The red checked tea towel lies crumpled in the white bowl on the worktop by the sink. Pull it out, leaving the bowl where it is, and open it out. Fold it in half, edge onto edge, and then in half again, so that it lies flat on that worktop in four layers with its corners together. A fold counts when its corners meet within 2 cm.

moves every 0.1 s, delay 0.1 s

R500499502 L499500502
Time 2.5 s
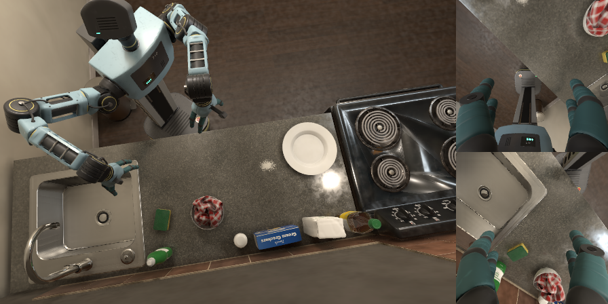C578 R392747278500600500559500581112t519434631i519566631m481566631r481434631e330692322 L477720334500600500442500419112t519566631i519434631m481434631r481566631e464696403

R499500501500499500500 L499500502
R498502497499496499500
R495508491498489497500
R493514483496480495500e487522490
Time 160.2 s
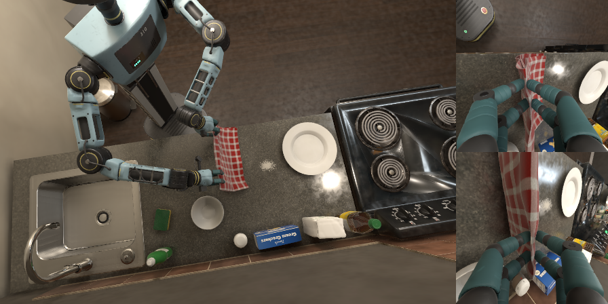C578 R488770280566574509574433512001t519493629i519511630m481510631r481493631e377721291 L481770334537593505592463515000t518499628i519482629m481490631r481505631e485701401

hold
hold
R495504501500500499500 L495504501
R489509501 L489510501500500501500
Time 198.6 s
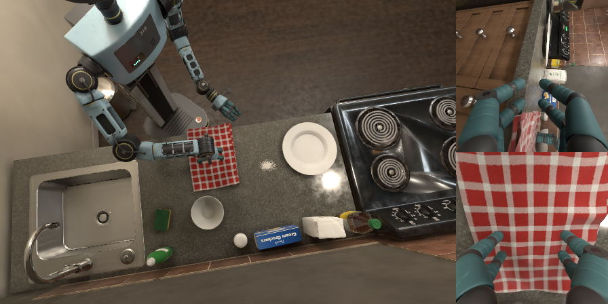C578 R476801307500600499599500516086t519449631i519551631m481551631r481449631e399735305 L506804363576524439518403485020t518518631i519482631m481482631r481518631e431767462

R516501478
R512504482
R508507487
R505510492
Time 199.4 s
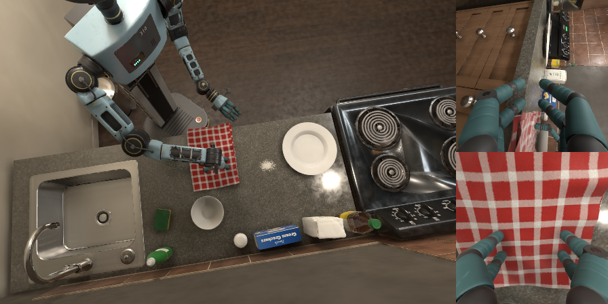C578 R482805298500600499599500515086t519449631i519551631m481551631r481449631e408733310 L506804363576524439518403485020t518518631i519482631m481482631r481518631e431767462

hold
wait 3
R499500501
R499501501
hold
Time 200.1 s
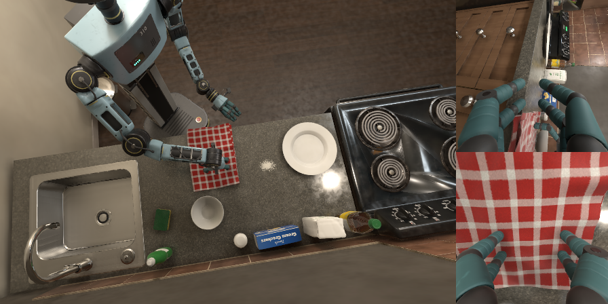C578 R482805298500600499599500515086t519449631i519551631m481551631r481449631e408733311 L506804363576524439518403485020t518518631i519482631m481482631r481518631e431767462

R499501500
R499501498
R500501495
R500501493
R501501491
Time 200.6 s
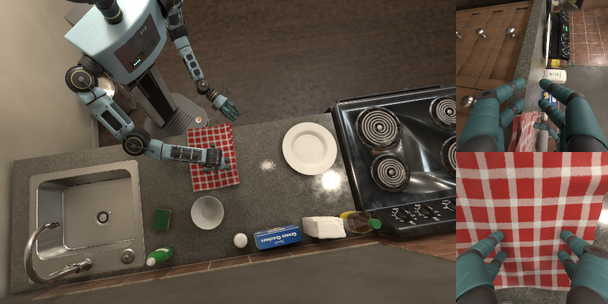C578 R482806298500600499599500515086t519449631i519551631m481551631r481449631e409733311 L506804363576524439518403485020t518518631i519482631m481482631r481518631e431767462

R501500490r500501500
R501500489t500501501
R500501489
R500501490i500499501
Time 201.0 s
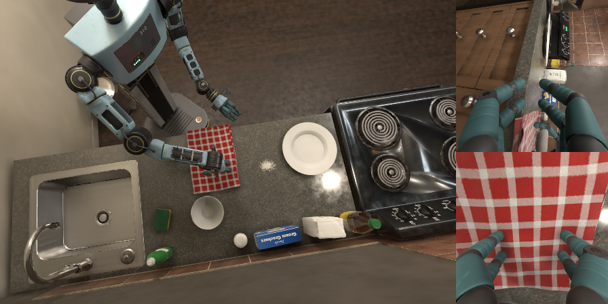C578 R483806294500600499599500515085t519449631i519551631m481551631r481449631e411732312 L506804363576524439518403485020t518518631i519482631m481482631r481518631e432767462

R500500490
R500500490r500501501
R500501492
R500501494r500500501
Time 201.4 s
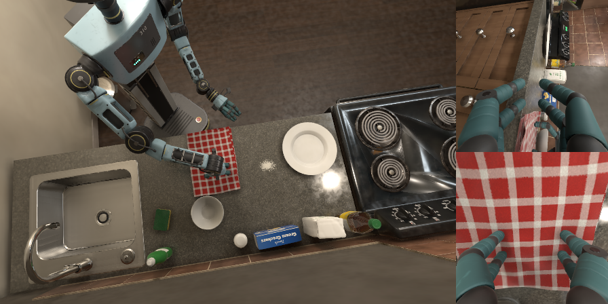C578 R483806291500600499599500515085t519450631i519551631m481551631r481450631e413731313 L506804363576524439518403485020t518518631i519482631m481482631r481518631e432767462

Ri500499500m500499501r500499500
hold
Rt500499500
Rr500500499
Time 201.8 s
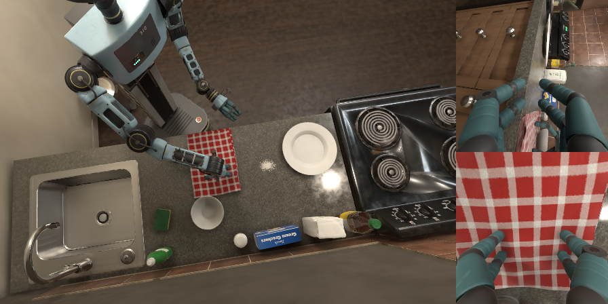C578 R484806290500600499599500515085t519449631i519550631m481550632r481449631e414730313 L506804363576524439518403485020t518518631i519482631m481482631r481518631e432767462

hold
Rt500502500i500496500m500497500r500504500 Lt500506500i500494500m500494500r500506500
R498497500t500506500i500490500m500491500r500509501 L499502500499500499500t500508500i500492500m500492500r500508500
R497492501 L499505499497500497500
R497484502i500493500m500494500 L499509498496499495500
R496477503500499500500t500504500i500496500m500496500r500504500 L499511497494500493500
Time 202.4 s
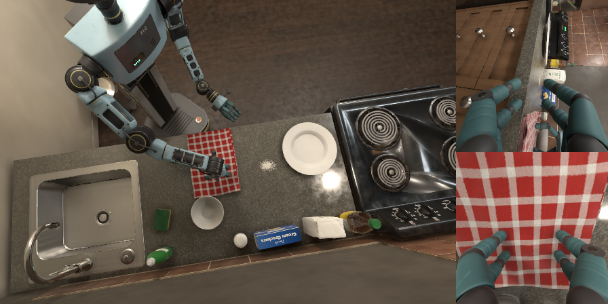C578 R484805289500600499599500515072t519454631i519543631m481544632r481456632e413730313 L506805363576521439517402486035t518526631i519475631m481475631r481525631e432767462

R492469506t500495500i500508500m500508500r500493500 L498512497493500493500
R488464509i500509500 L498512497493501492500
R482458513 L498510498494500493500
R476454517r500496499 L499508499495500494500
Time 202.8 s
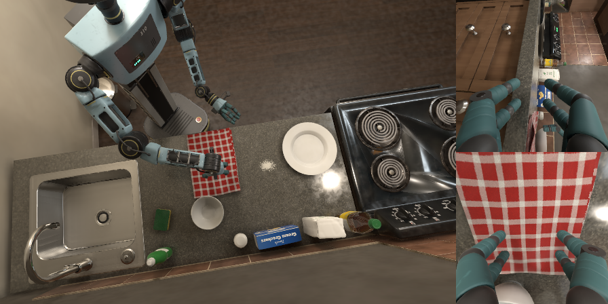C578 R481795291500600499599500516081t519451632i519548631m481548632r481452632e407729307 L506809361578510438508401494036t518526631i519474631m481474631r481526631e440768461

R473451519m500501499
R472451519
R476458517
R481467514e486490489
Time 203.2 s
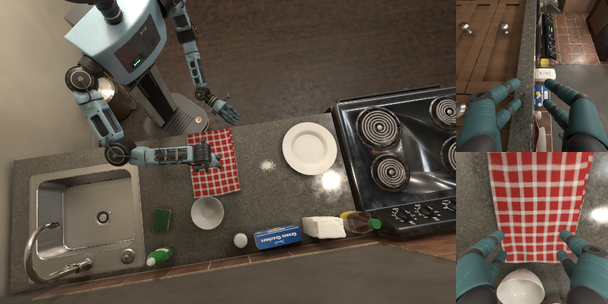C578 R473779297501600499599499516084t519450631i519550631m481550631r481450631e397728300 L506810361578505438504400497036t518526631i519474631m481474631r481526631e444768458

R488480509 L500500500
R494490505
hold
hold
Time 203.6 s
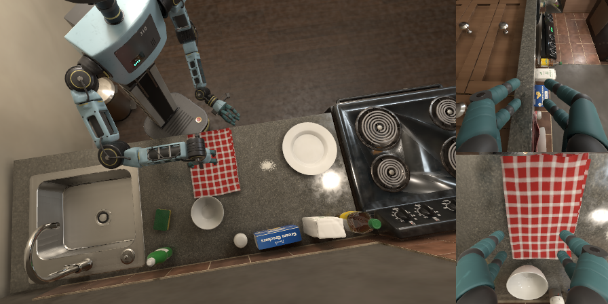C578 R469772299500600499599500516084t519450631i519550631m481550631r481449631e393725297 L506810361578505438504400497036t518526631i519474631m481474631r481526631e444768458

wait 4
R500499502
hold
hold
hold
L500494501505503505500
L501489501509506509500e479499512
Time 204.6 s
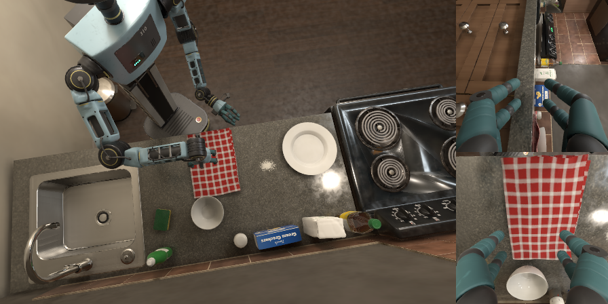C578 R469772300500600499599500516084t519450631i519550631m481550631r481449631e393725297 L506810361578505438504400497036t518526631i519474631m481474631r481526631e444768458

L501485501511508511500e464498509
L501486502512508511500e455498497
L503482502509507509500e470498498
L503480501508507508500e507498512
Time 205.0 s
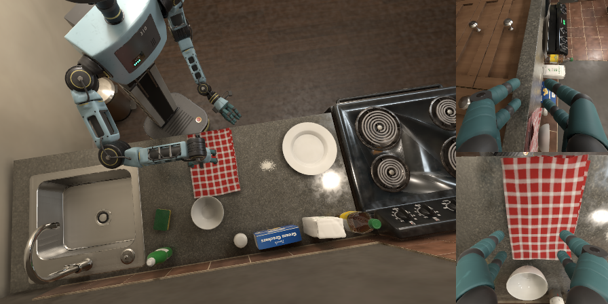C578 R469772300500600499599500516084t519450631i519550631m481550631r481449631e393725297 L506807361572521434515402485036t518526631i519474631m481474631r481526631e434768461

L503480499509508508500e547496527
L503484497515511513500
L502487496521514517500
L501491493527517519500
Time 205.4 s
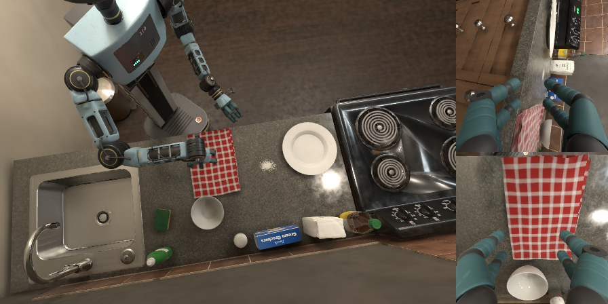C578 R469772300500600499599500516084t519450631i519550631m481550631r481449631e393725297 L508801360564535431523406474036t518526631i519474631m481474631r481526631e443767467

L500495490530519518500
L500497487531519516500e570472473
L501498485531519515500e561470462
L501497484530519515500e554468453
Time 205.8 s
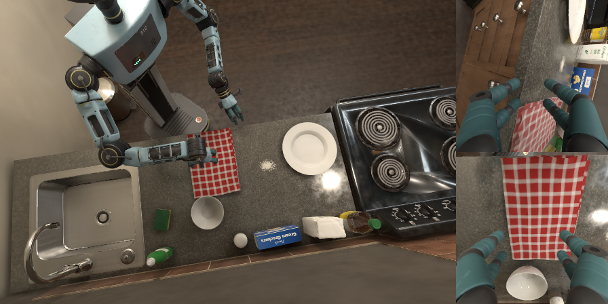C578 R469772300500600499599500516084t519450631i519550631m481550631r481449631e393725297 L508799356541566437532425442036t518526631i519474631m481474631r481526631e472758467

L503497485530519515500e548464447
L504496487526516513500e534469449
L503496489521513510500
L501497493514508507500
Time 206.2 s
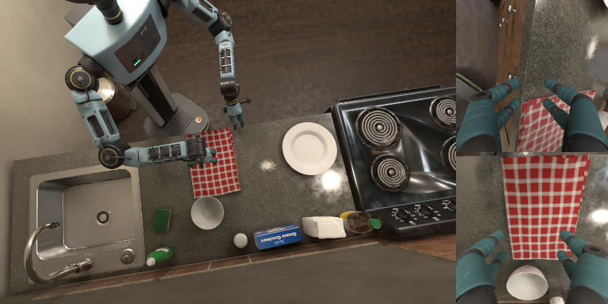C578 R469772300500600499599500516084t519450631i519550631m481550631r481449631e393725297 L508799351516589457527454415036t518526631i519474631m481474631r481526631e488748451

hold
hold
hold
hold
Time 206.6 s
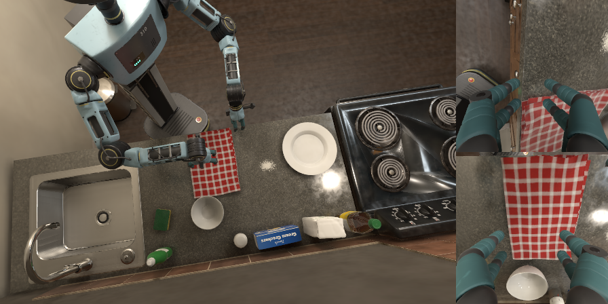C578 R469772300500600499599500516084t519450631i519550631m481550631r481449631e393725297 L508799350508594467523466409036t518526631i519474631m481474631r481526631e491744444

L500499501
L500500499
L501501496
L501503491
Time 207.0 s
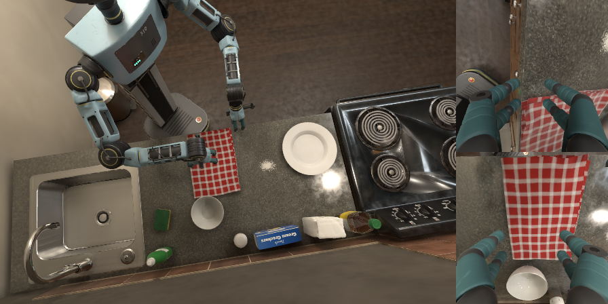C578 R469772300500600499599500516084t519450631i519550631m481550631r481449631e393725297 L508799349508594467523466409036t518526631i519474631m481474631r481526631e491744443

L503505486
L504508483e500494480
L504509483e502491480
L503509486499500499500e502491483
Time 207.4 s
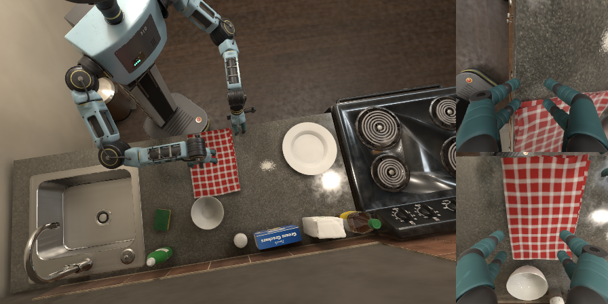C578 R469772300500600499599500516084t519450631i519550631m481550631r481449631e393725297 L509801345508594467523466409036t518526631i519474631m481474631r481526631e490744439

L502508491e501494488
L500506496e500496492
L500503499e500498496
hold
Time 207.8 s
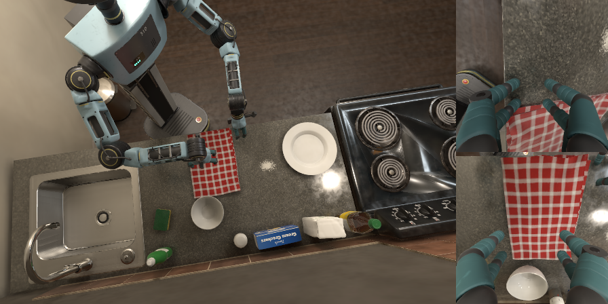C578 R469772300500600499599500516084t519450631i519550631m481550631r481449631e393725297 L510804341508594467523466409036t518526631i519474631m481474631r481526631e491741434

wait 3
L499501501
L499502501
L499503501
L499499501
hold
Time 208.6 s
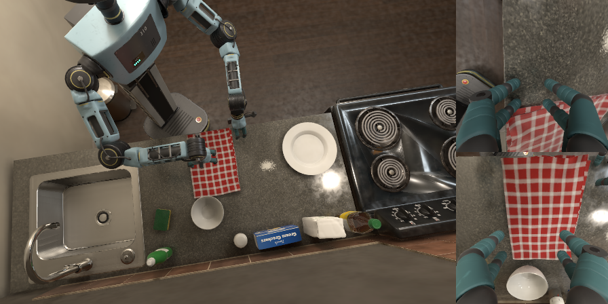C578 R469772300500600499599500516084t519450631i519550631m481550631r481449631e393725297 L510804341509594467523466409036t518526631i519475631m481475631r481526631e491741434

Lm500499501
L500499501i500498501
Li500499500
hold
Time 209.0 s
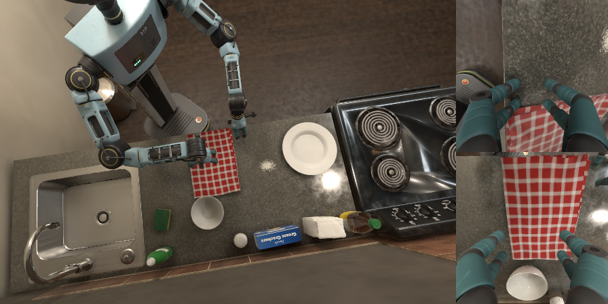C578 R469772300500600499599500516084t519450631i519550631m481550631r481449631e393725297 L510804341508594467523466409036t518526631i519474631m481474631r481526631e491741434

hold
L498500501
L495500501m500499500
L493500501
L492500501
L492500502
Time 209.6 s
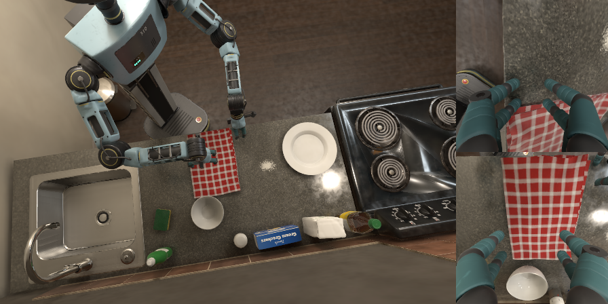C578 R469772300500600499599500516084t519450631i519550631m481550631r481449631e393725297 L509804341508594467523466409036t518526631i519474631m481475631r481526631e491741435

L492500502
L494500502
Lm500498500
hold
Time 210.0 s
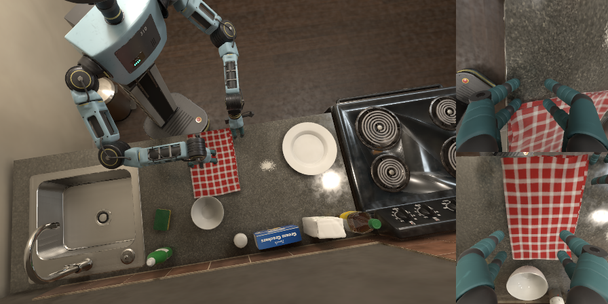C578 R469772300500600499599500516084t519450631i519550631m481550631r481449631e393725297 L507804341509594467523466409036t518526631i519474631m481475631r481526631e490742435

hold
L501498501
L503496502i500499501m500497500
L504492505
L504490510500501500500m500499500
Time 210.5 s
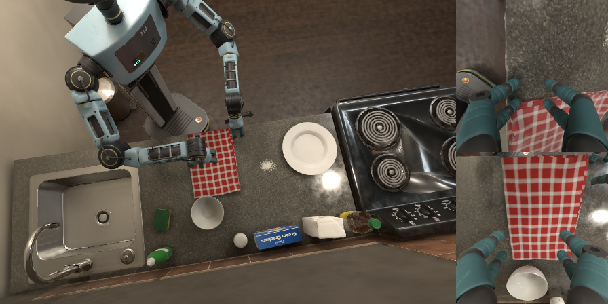C578 R469772300500600499599500516084t519450631i519550631m481550631r481449631e393725297 L507804342508594467523466409037t518526631i519474631m481474631r481526631e491742435

L502489517m500501500
L500489522i500501500
L498491521
L498492517
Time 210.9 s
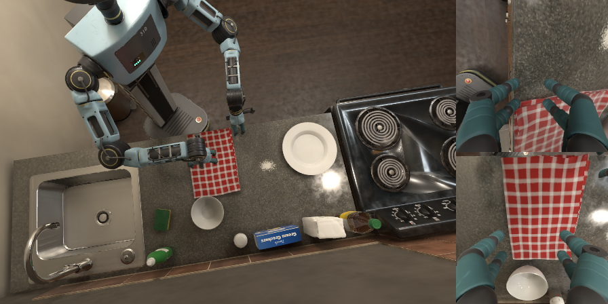C578 R469772300500600499599500516084t519450631i519550631m481550631r481449631e393725297 L508801346508594467522466409037t518526631i519473632m481473631r481526631e493741440

L498495510
hold
L499499502
hold
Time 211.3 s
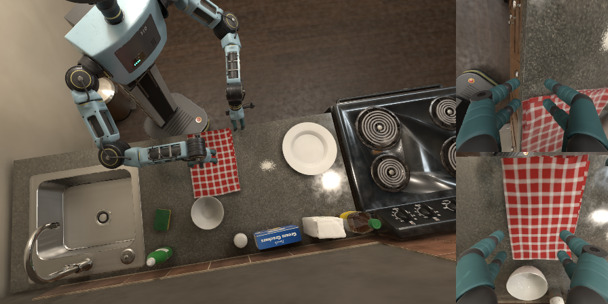C578 R469772300500600499599500516084t519450631i519550631m481550631r481449631e393725297 L508799350508594467522466409037t518526631i519474632m481473631r481526631e494741444

hold
hold
Le507489498
Le514478497
Le519469495
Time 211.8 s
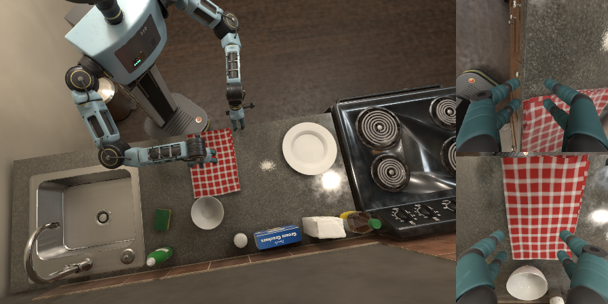C578 R469772300500600499599500516084t519450631i519550631m481550631r481449631e393725297 L508799350508594467522466409037t518526631i519474632m481473631r481526631e494740444

Le520464494
Le518464492
L500499501498498502500e515466493
L500497500495495505500
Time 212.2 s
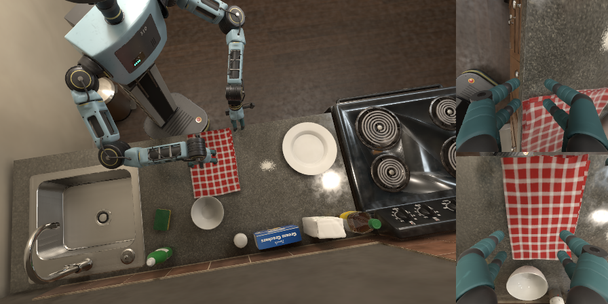C578 R469772300500600499599500516084t519450631i519550631m481550631r481449631e393725297 L508799350509594467522465409037t518526631i519474632m481473631r481526631e500729443

L501494498489490509500
L501491496483485515500e501503520
L501489494478481519500e499508526
L501488494475479521500e497511528
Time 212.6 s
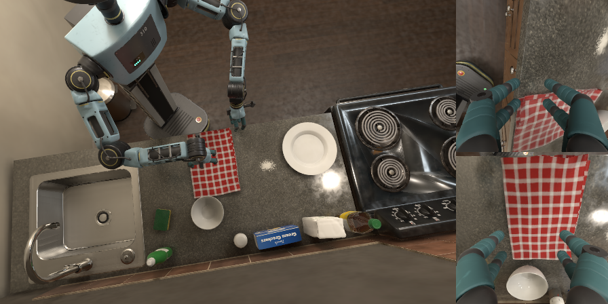C578 R469772300500600499599500516084t519450631i519550631m481550631r481449631e393725297 L508797349504591458534459415036t518526631i519474632m481473631r481526631e503725446

L500488493474478521500
L500488493474477521500
L500490492474477521500
L500493492474478520500
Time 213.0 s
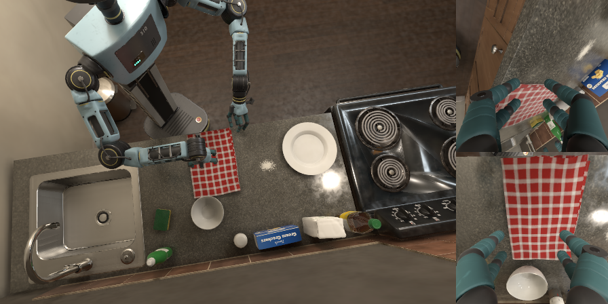C578 R469772300500600499599500516084t519450631i519550631m481550631r481449631e393725297 L508793346498575434563450441036t518526631i519474632m481474631r481526631e501729455

L499496492475479519500
L498500492476480518500
L498504492477481518500
L498506491478482518500
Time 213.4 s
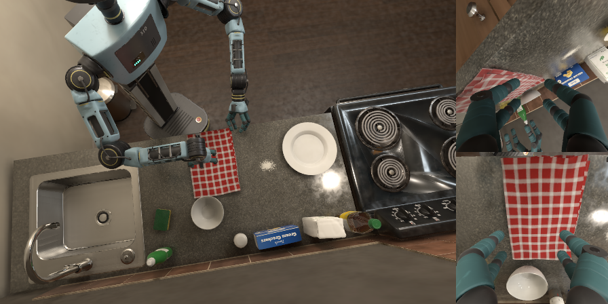C578 R469772300500600499599500516084t519450631i519550631m481550631r481449631e393725297 L509791342502553415585454474036t518526631i519474632m481474631r481526631e496736461

L498507491478482517500
L499507491478481517500
L499507492480482516500
L499506494483485513500
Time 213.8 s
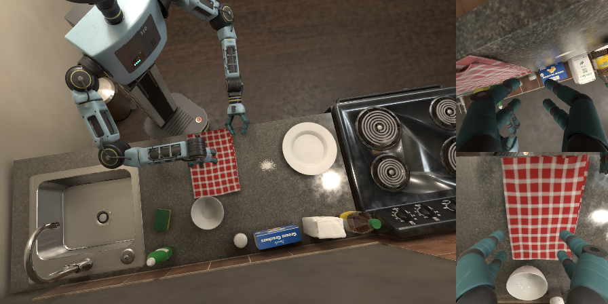C578 R469772300500600499599500516084t519450631i519550631m481550631r481449631e393725297 L509793339512531406595470503036t518526631i519474632m481474631r481526631e486749461

L498504496488489510500
L499502498493493505500
hold
hold
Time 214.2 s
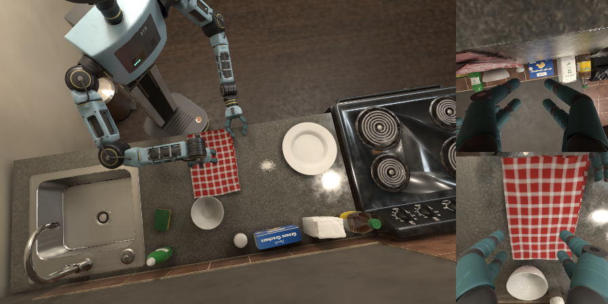C578 R469772300500600499599500516084t519450631i519550631m481550631r481449631e393725297 L509794337523518404597484520036t518526631i519474632m481474631r481526631e478756459

L499499500499500500500
hold
hold
hold
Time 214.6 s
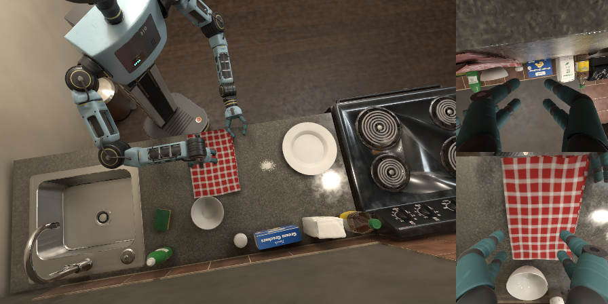C578 R469772300500600499599500516084t519450631i519550631m481550631r481449631e393725297 L509794336524517404597485521036t518526631i519474632m481474631r481526631e478756458

R488497504 L501493506503502498500
R476494507 L504486512506505495500
R458490511 L508475521510509492500
R445486514 L511467528513512489500
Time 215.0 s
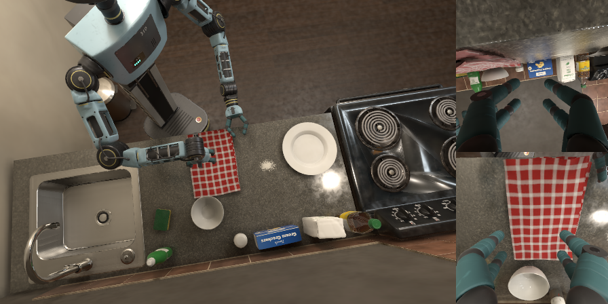C578 R466772300500600499599500516084t519450631i519550631m481550631r481449631e390725296 L510793338522519404597483519036t518526631i519474632m481474631r481526631e478755460

R436484516 L512462531516513487500e540453531
R432484517 L512461533517514486500e542442528
R431484517 L513461533517514486500e541433524
R433484517 L513462533517514487500e534433521
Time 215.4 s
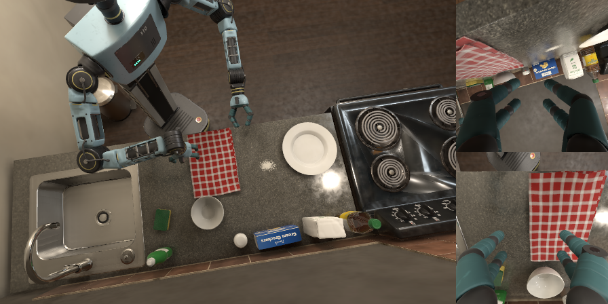C578 R448767305501600499599499516084t519450631i519550631m481550631r481449631e372724292 L514782347513533406595468502036t518526631i519474632m481474631r481526631e489743470

R442487515 L511468529514512489500
R455489513 L507474523511510492500
R472493508 L503484514507507495500
L501491507
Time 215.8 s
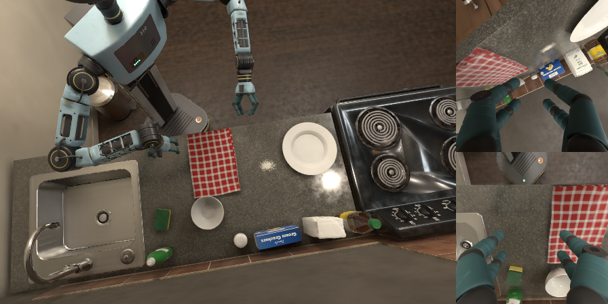C578 R428762310501600498599499516084t519450631i519550631m481550631r481449631e354716292 L517771357506547412589457483036t518526631i519474632m481474631r481526631e498724477

hold
R499500501
hold
L499499501
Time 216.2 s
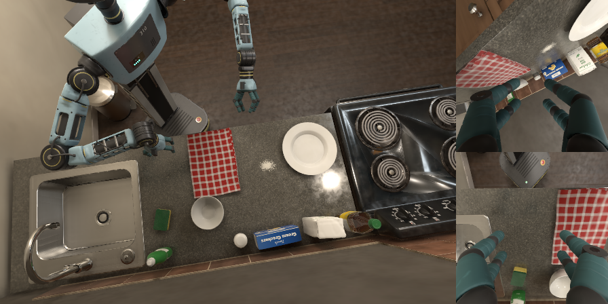C578 R425762310500600499599500516084t519450631i519550631m481550631r481449631e351714292 L518769358503550413587456478036t518526631i519474632m481474631r481526631e499722478

hold
hold
R498500500
hold
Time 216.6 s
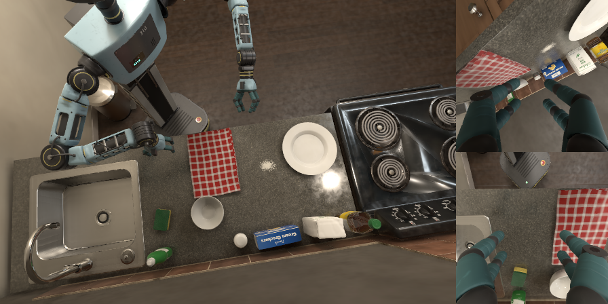C578 R424762311500600499599500516084t519450631i519550631m481550631r481449631e351714292 L518769359503550413587456478036t518526631i519474632m481474631r481526631e499722478

hold
hold
hold
hold
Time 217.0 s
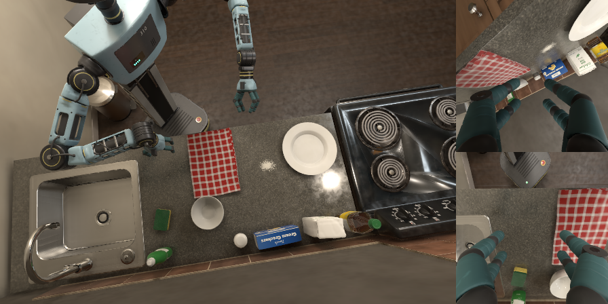C578 R424762310500600499599500516084t519450631i519550631m481550631r481449631e350714292 L518769358503550413587456478036t518526631i519474632m481474631r481526631e499722478

hold
hold
hold
hold
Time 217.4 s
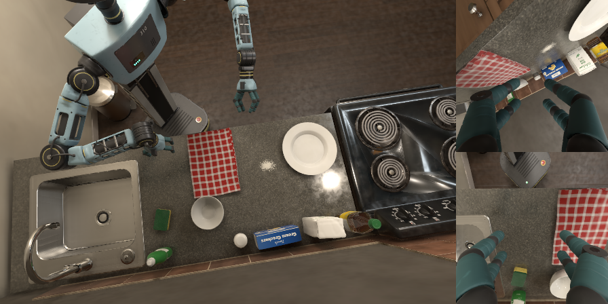C578 R424762310500600499599500516084t519450631i519550631m481550631r481449631e350714292 L518769358503550413587456478036t518526631i519474632m481474631r481526631e499722478

done
